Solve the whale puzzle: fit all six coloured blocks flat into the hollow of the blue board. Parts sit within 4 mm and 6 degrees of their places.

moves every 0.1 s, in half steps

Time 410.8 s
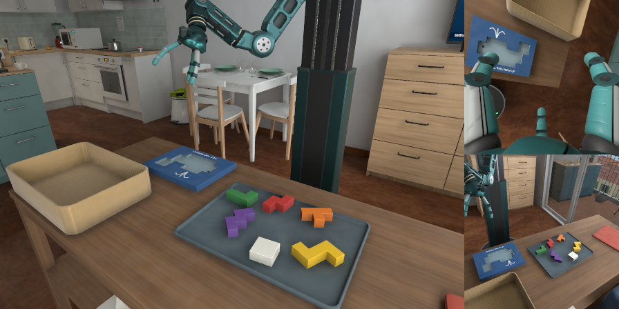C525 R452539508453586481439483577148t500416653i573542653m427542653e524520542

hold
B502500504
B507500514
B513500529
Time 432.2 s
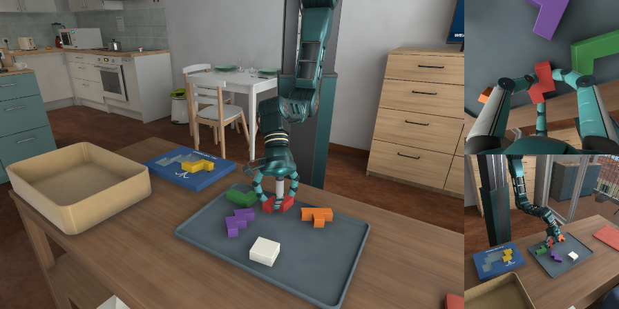C525 R524611418500600500494500600048t500487652i524514653m452528652e556563492

hold
R500492500t500502501i497498500m502499502
R500484500i496498499m503498502
R500474500t500504502i494496499m505497503
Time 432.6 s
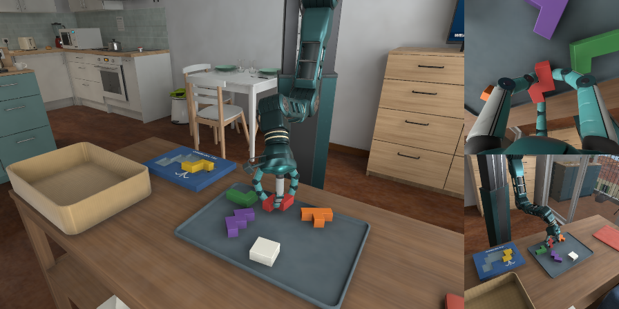C525 R525609418500600500494500600050t500485654i525514653m451528653e556563492

R500466500t500507499i491495497m507496501
R500466500t500509497i488493496m509495500
R500476500t500510493i486492494m510494498
R500486500
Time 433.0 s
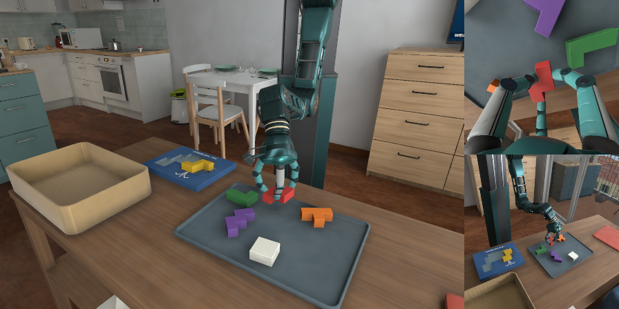C525 R525603418500600500494500600049t500486654i524514653m452528653e556563491

hold
Rt500502499i497498499m502499499
Rt500504498i495497498m503498499
Rt500505498i493496497m505497499
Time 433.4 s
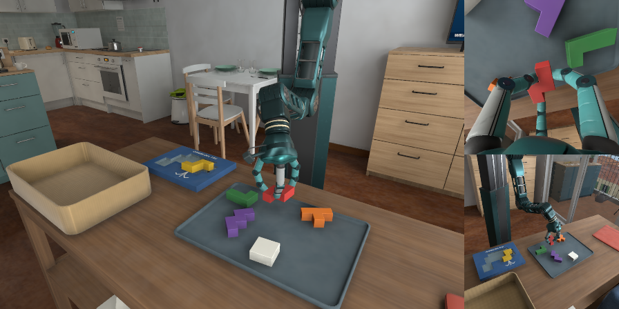C525 R525602418500600500494500600050t500486653i525514653m451528652e555563490

Rt500508497i491495496m507496499
R498496502t500509496i489493495m508495499
R490486510496500502500t500511495i487492494m510494499
R479474523490500504500
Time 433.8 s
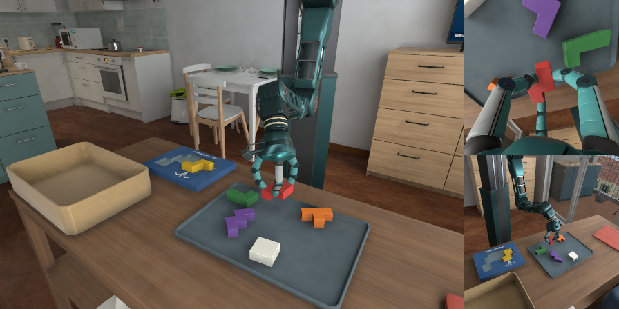C525 R523600419499600498494502600048t500486653i524514653m452528652e555563491

R461460541480498513500
R446452558473498519500
R438458568473498523500
R434470572481498521500
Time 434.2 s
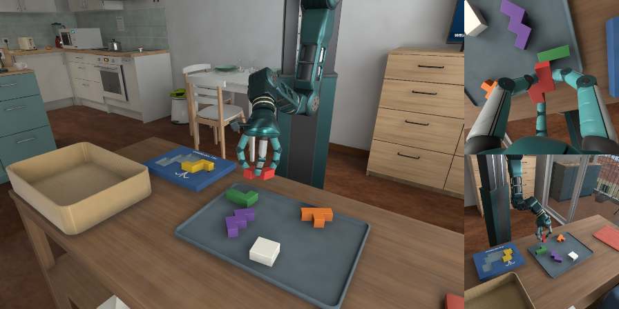C525 R511591431485597479491520598048t500486653i524514653m452528652e559566502

R430484570491500516500
R426492568500500512500
R426498568506500508500
R426500568508500506500
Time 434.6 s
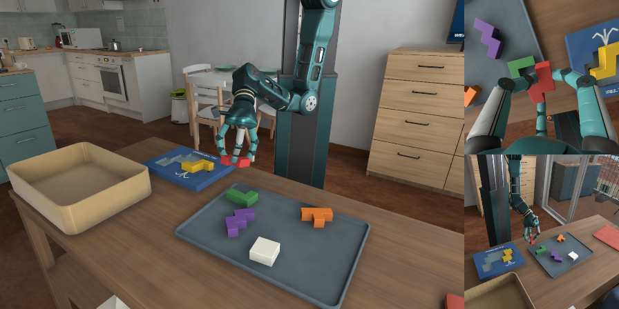C525 R495590446478595479489519597048t500486653i524514653m452528652e558566506

R426504570510500504500
R426510568514500498500
R426522566516498487500
R428530560515498479500
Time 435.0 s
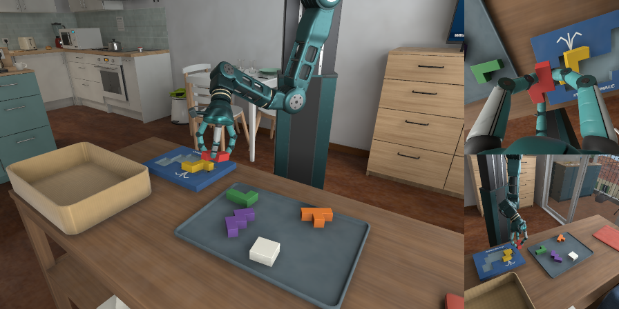C525 R479593461483598487488511599048t500486653i524514653m452528652e547564505

R442530550513498480500
R457526537511498484500
R473518525508498488500
R485510517
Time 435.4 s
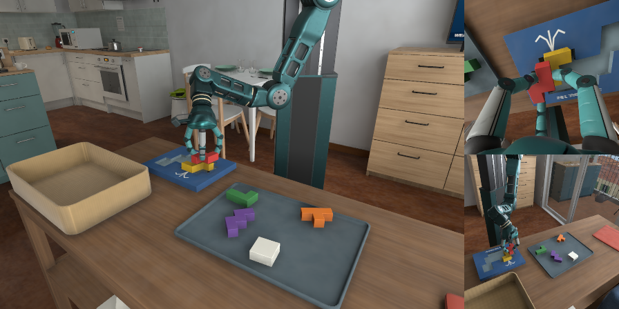C525 R471598468495600494488506599048t500486653i524514653m452528652e534559505

R492504508502500498500
R496502504
hold
hold
R500500500
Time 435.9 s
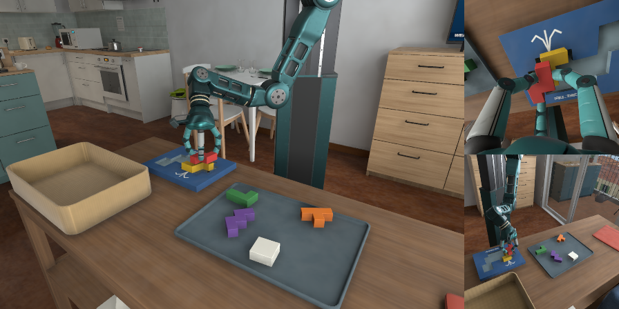C525 R470599469495600494488505599048t500486653i524514653m452528652e533559505

hold
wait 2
R500504498498500500500
R500508498
R502510500
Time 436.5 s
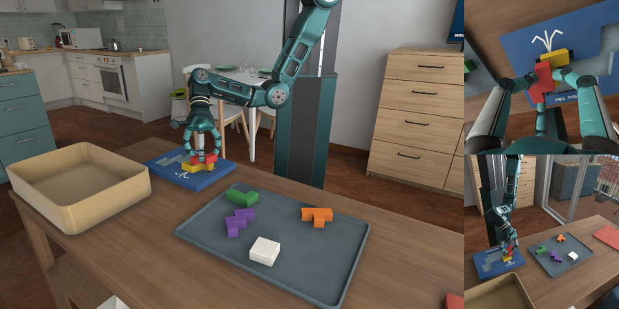C525 R470600469495600493488506599048t500486653i524514653m452528652e533559505

R500510500
R500512500500498500500
R500510500
R500512500t500502500i497498500m502499501
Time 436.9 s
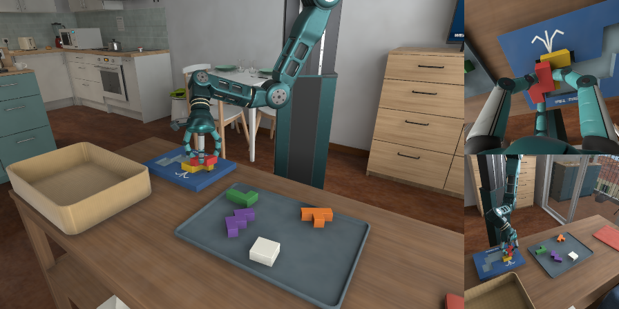C525 R470602469495600493487506599048t500487653i524514652m452528652e534559505

R500516500t500503499i495497500m503498501
R500518500t500504499i493496500m505497502
R500516500t500506498i490495499m507496502
R502514500t500508497i488493497m509495501
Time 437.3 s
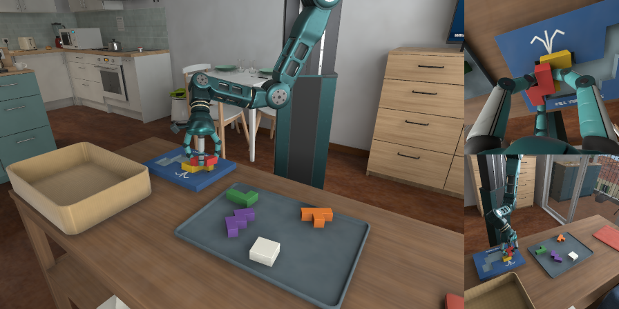C525 R470603469495600493487506599049t500486654i524514654m451528654e534559505

R502500500t500510495i487492495m511494499
hold
hold
Rt500502499i497499498m502499499
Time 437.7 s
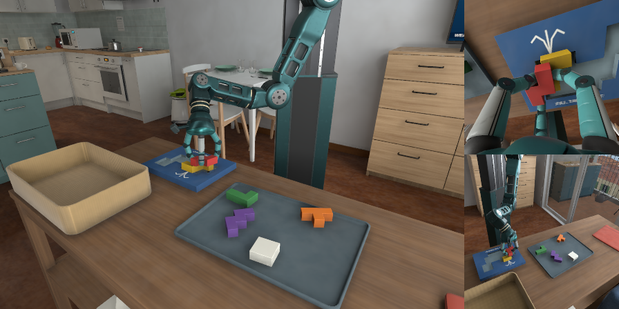C525 R470603469495600493487506599048t500486653i524514654m452528653e534559505

Rt500504499i496498497m503498498
Rt500506498i494497495m504498497
R500498500t500508497i492495495m505497497
R500492500t500510496i490494495m507496498
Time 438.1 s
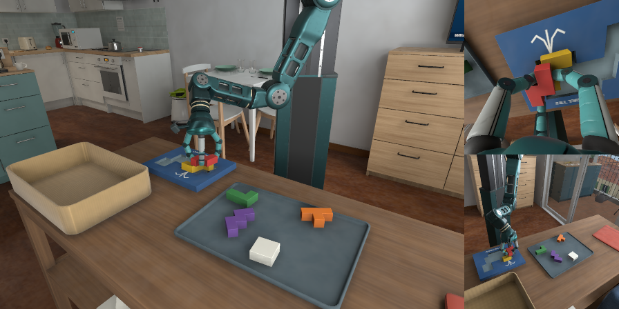C525 R470603469496600493487506599049t500486653i524514652m452528651e534559505

R500488500t500511495i488493496m509495500
R500484500
R500486500
hold
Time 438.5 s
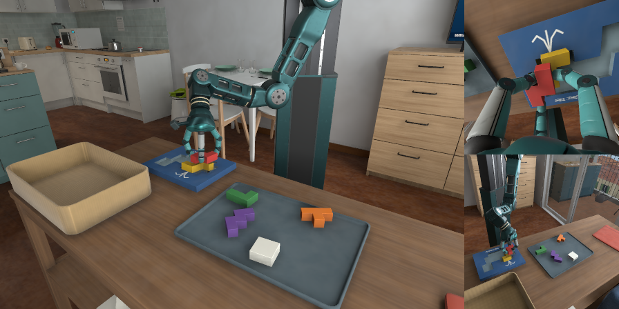C525 R470600469495600493487506599048t500486653i524514652m452528651e533559505

hold
hold
R514490488498502504500
R529480475494502510500
R549472458491502518500
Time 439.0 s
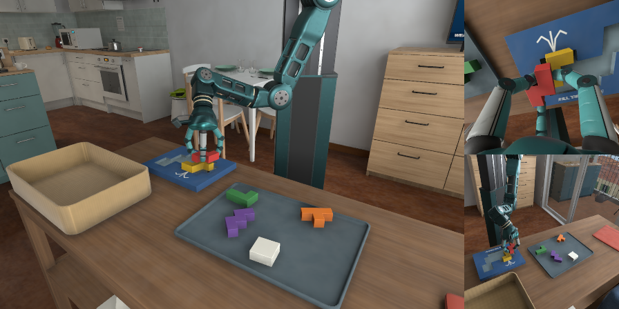C525 R473598466492599492488507599048t500486653i524514652m452528651e537560505

R564466446487504522500
R572470438487504520500
R574478434486502514500
R574488434488502506500
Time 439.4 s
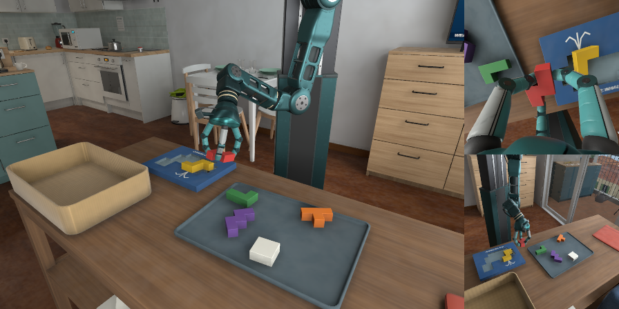C525 R487592453477596483488515598048t500486653i524514652m452528651e553565506

R572494434490500498500
R572500432492500494500
R572502432494500492500
R572508432498500488500
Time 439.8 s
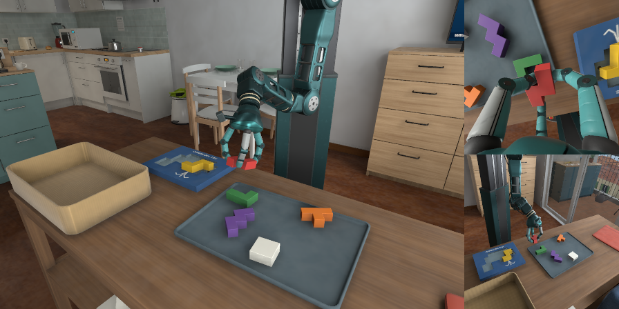C525 R503592439480595478489520597048t500486653i524514652m452528651e560566506

R570514432504500486500
R566524430515500481500
R562532432523502477500
R550530444523502479500
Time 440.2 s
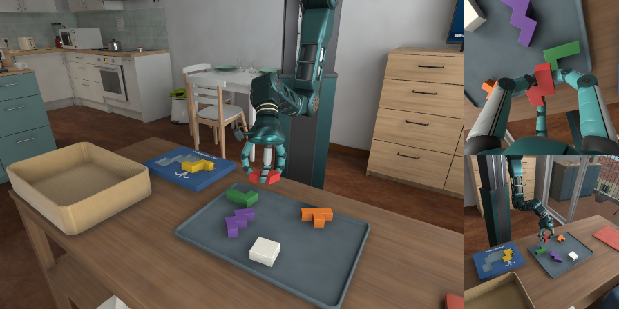C525 R518597424492599488493512599048t500486653i524514652m452528651e558565498

R539526459520502485500
R525518473514500492500
R518510485508500496500
R508504494
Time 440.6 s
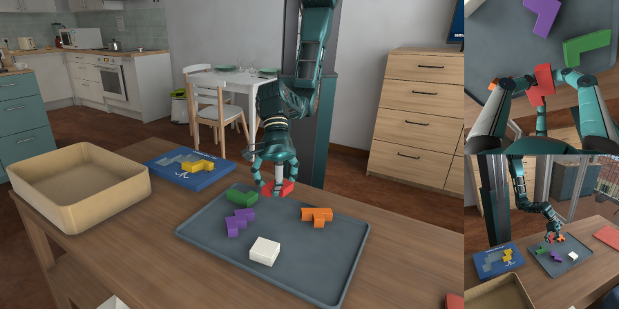C525 R524601418500600500494500600048t500486653i524514652m452528651e555563490

R504502496500500498500
hold
hold
hold
R500502500
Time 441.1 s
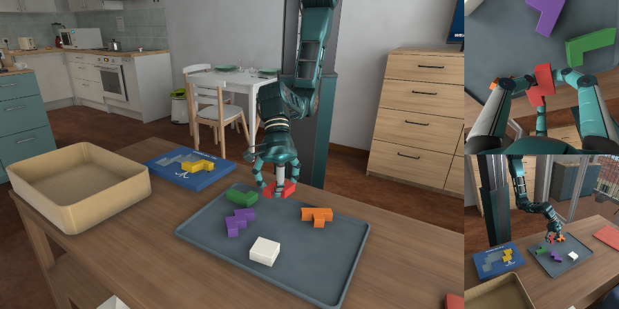C525 R525601417501600500494500600048t500486653i524514652m452528651e555563490

R500508500
R500512500
R500512500
R500510500
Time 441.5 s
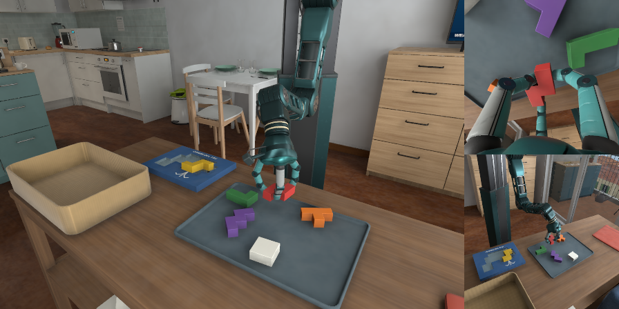C525 R525603417501600500494500600048t500486653i524514652m452528651e555563491

R500510500
R500510500
R500512500
R500512500
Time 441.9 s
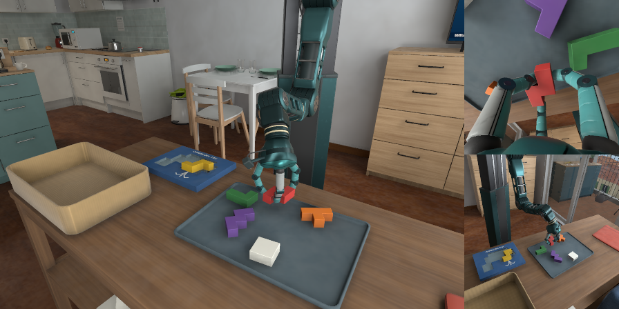C525 R525606417501600500494500600048t500486653i524514652m452528651e556563491

R500512500
R500510500
R500510502
R500512502
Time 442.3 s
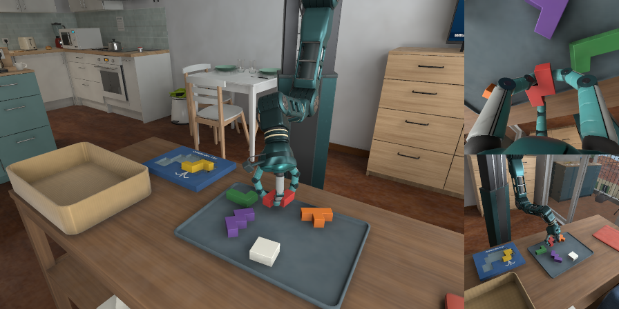C525 R525608417501600500494500600048t500486653i524514652m452528651e556563491

R500512500
R500512500
R500512500
R500512500
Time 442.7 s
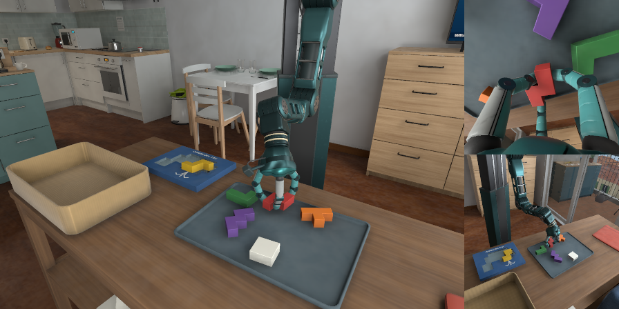C525 R525611418501600500494500600048t500486653i524514652m452528651e556563492

R500510500
R500508500
hold
hold
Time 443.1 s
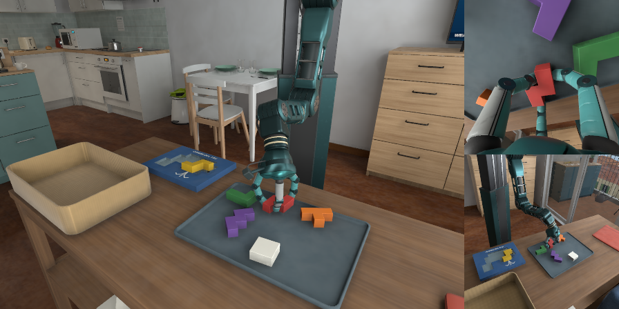C525 R525613417501600500494500600048t500487653i524514652m452528651e556563492

Rt500502499i496498501m503499503
Rt500504498i494497501m504498504
Rt500505497i492495500m505497504
R502502502t500508496i489494498m507496502
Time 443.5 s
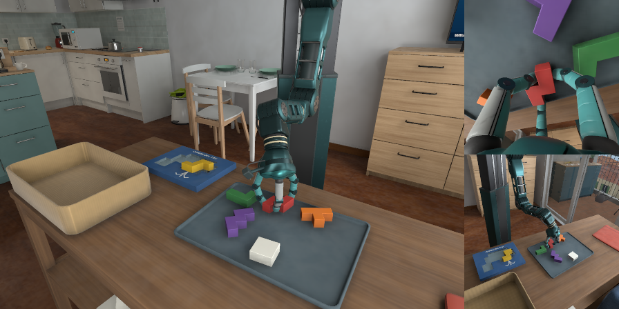C525 R524612417501600499494501600049t500486653i525514655m452528654e556563492

Rt500487498i502501500m495503502
Rt500489496i507504499m490506500
R502504502500500502500t500490495i509505497m486508497
Rt500491500i509505499m486508496
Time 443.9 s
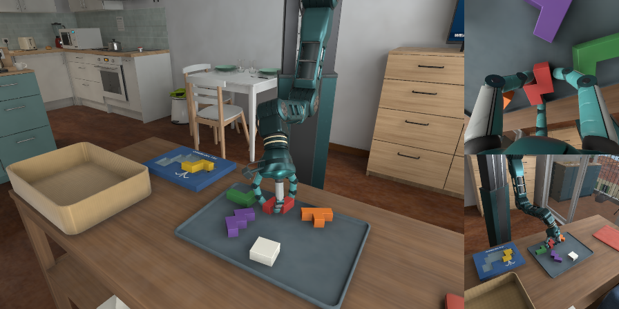C525 R524612417500600499494501600061t500475649i529517654m450529655e556563492

Rt500497503i503502500m489506495
Rt500500504i499499501m492505494
Rm497502496
Rm501499499
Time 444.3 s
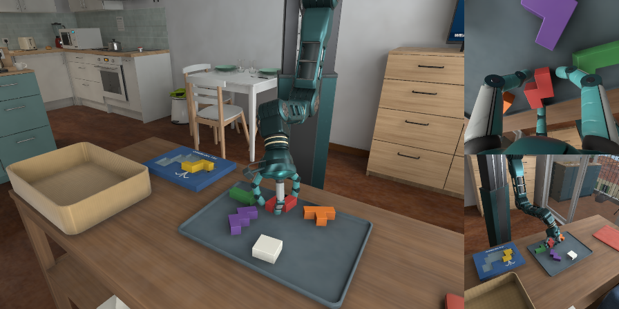C525 R525613417500600500494500600071t500473653i531518654m441534650e556563492

Rm507496503
Rm508495505
Rt500501500
Rt500502500m502499502
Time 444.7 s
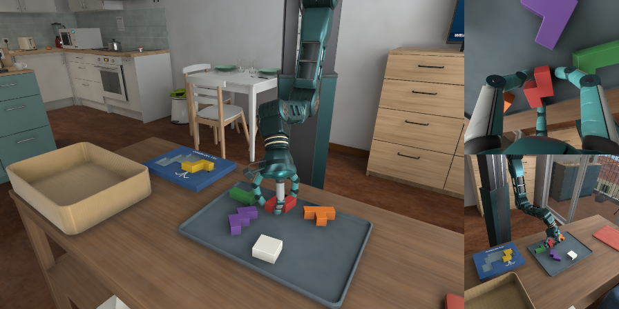C525 R525613418500600500494500600065t500474653i530517654m448530654e557563492

Rm499501500
Rt500501500m498501499
R500492500i501500500
R500478500i501501499m499501499
R500466500t500501500m499501499
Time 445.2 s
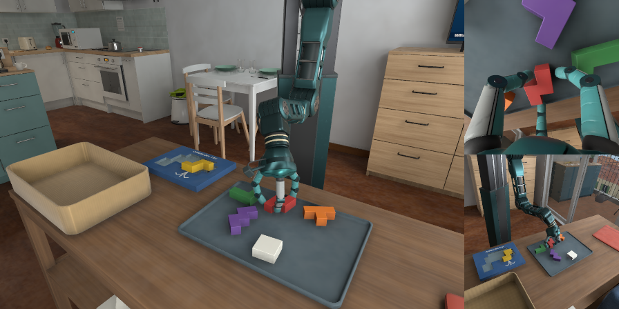C525 R525611418500600500494500600065t500475653i531518654m446531653e556563492

R500460500
R500458500
R500458500
R500468500
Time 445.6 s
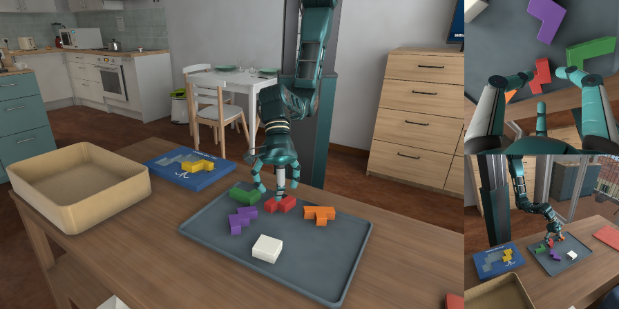C525 R525602418500600499494501600066t500476653i531518653m446531652e556563491

R500484498
hold
hold
hold
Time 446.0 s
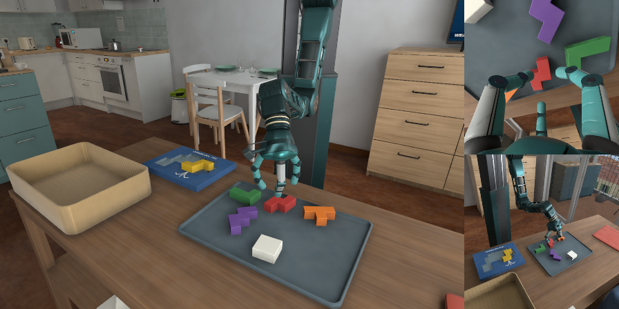C525 R525600417500600500494500600066t500476653i531518653m446531652e555563490

R502504500500502500500
R502506500500504500500
R504508502500506500500
R504510500500506500500
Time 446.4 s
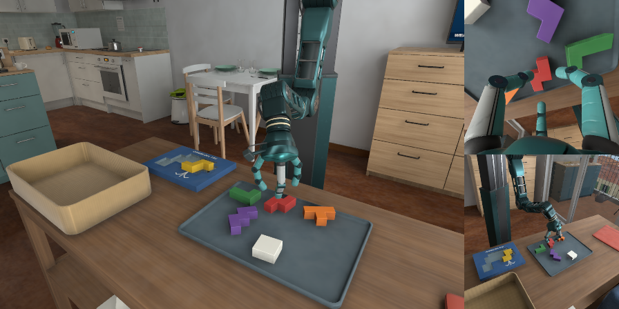C525 R525601418500600500497500600066t500476653i531518653m446531652e556563490

R504508500500506500500
R504504500
R502502500
hold
hold
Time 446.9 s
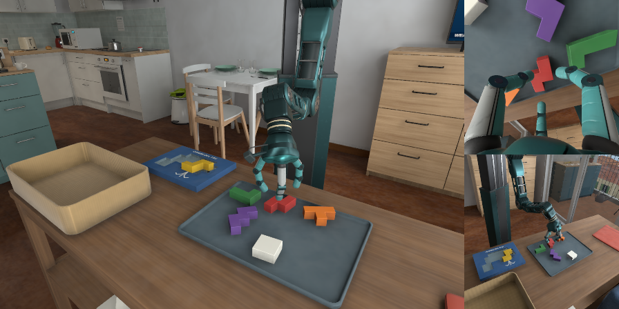C525 R526602417500600500499500600066t500476653i531518653m446531652e556563491

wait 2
R500508500
R500518502
R500526502
R500528502
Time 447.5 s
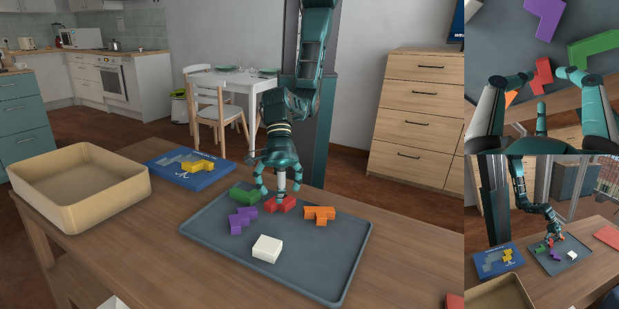C525 R526606418500600500499500600066t500476653i531518653m446531652e557563492

R500526500
R500522500
R500516500
R500508500
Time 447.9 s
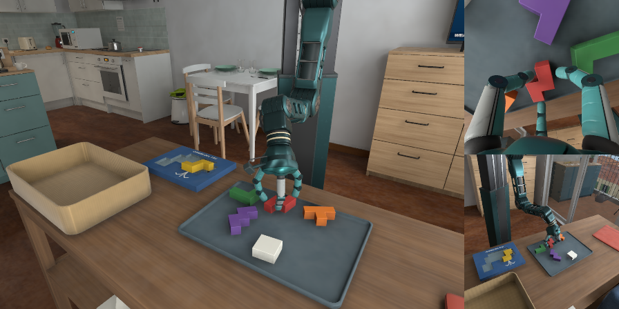C525 R526610418500600500499500600066t500476653i531518653m446531652e557564493

hold
hold
R500500500t500512500i491495500m508496500
hold
hold
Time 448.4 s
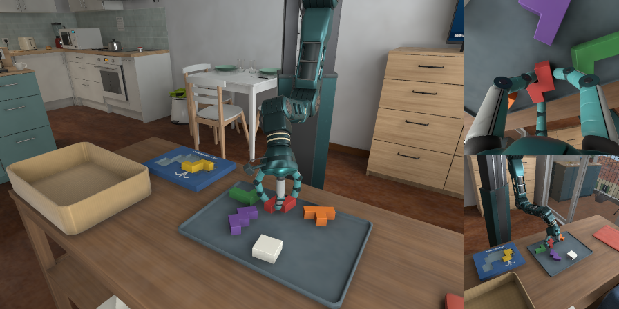C525 R526611418500600500499500600052t500484653i526515653m450529652e557564493

Ri495497499
Rt500506498i493496498m505497500
Rt500508497i490494497m508496500
Rt500509495i487493495m510494500
Rt500511494i485491494m511493500
Rt500512493i483490493m513493499
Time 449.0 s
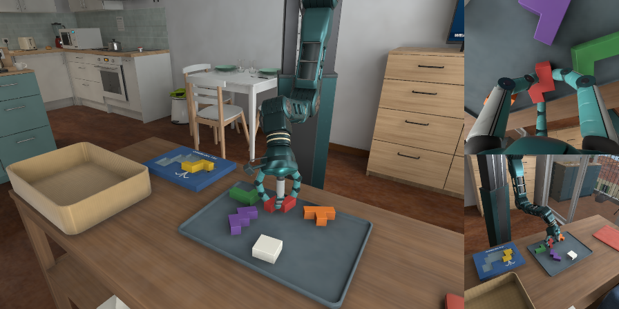C525 R526611418500600500499500600049t500487653i524514653m452528653e557564493

Rt500513493i481489492m514492499
hold
hold
R500494500
R500486500
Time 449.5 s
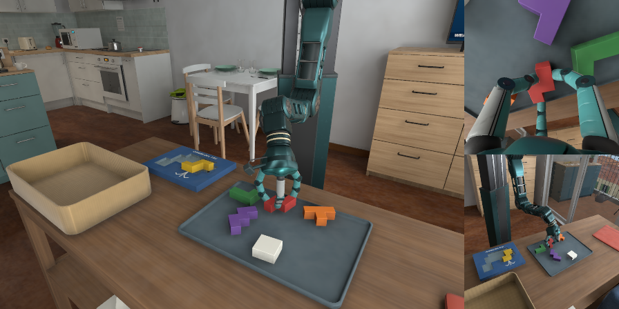C525 R526610418500600500499500600048t500487652i524514653m452528653e557564493

R500474498
R500466498
R500468500502500500500
R500476502
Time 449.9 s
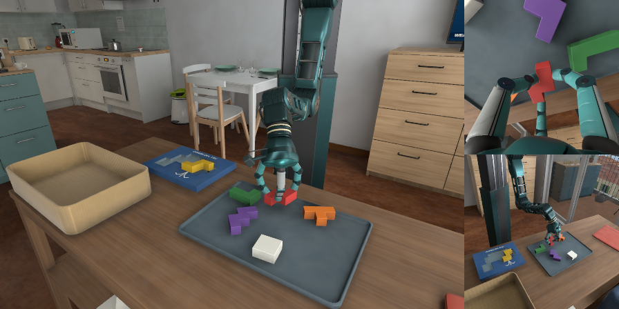C525 R526604418500600500499500600048t500487652i524514653m452528653e557563491

R500486500
R500494500
R500498500
hold
hold
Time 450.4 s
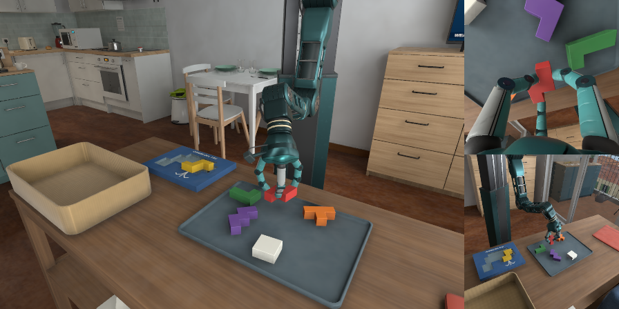C525 R526602418500600500499500600048t500487652i524514653m452528653e556563491

R490486510496500502500
R477472523490498506500
R459458543480496513500
R446452558473496519500
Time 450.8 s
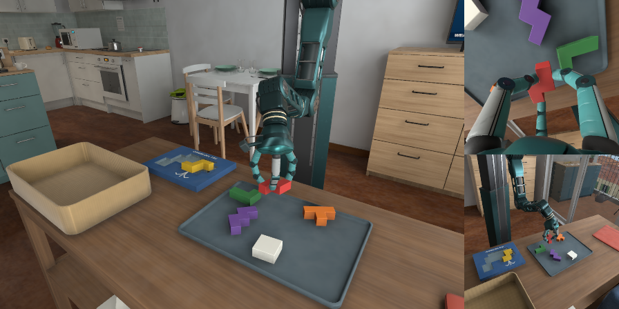C525 R521597422495600493498507600048t500487652i524514653m452528653e557564496

R436458566473496521500
R432470570479496521500
R428482570491496518500
R426492568500498512500
